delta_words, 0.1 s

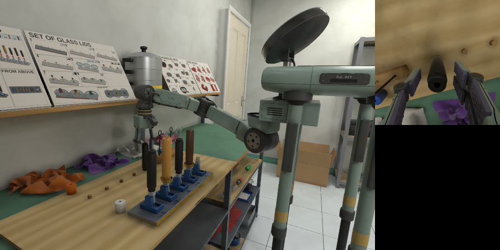R -184 304 991, 0 100 0, -73 0 -69, 56. Base. Camera 427, 1 19 98, 100 -3 0

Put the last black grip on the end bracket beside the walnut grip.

R right 0 tipaway 0 close 40 B500500500
